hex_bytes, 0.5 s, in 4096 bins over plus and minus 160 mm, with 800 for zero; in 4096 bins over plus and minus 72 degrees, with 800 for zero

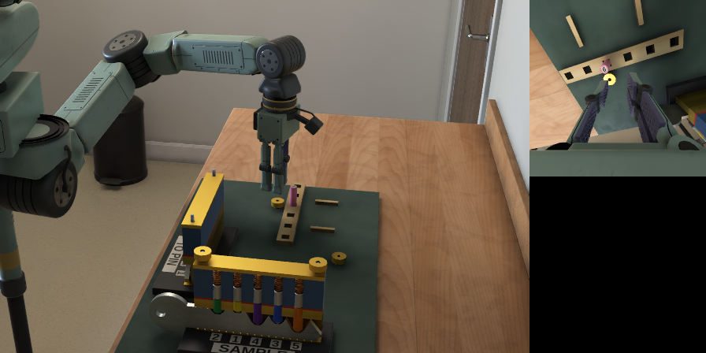R 35 661 1341, 0 100 0, -44 -1 -90, 31. Base. Camera 744, 1 44 90, 100 -2 0

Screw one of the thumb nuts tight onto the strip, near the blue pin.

7A276292B8027FE7FCBE8800800800
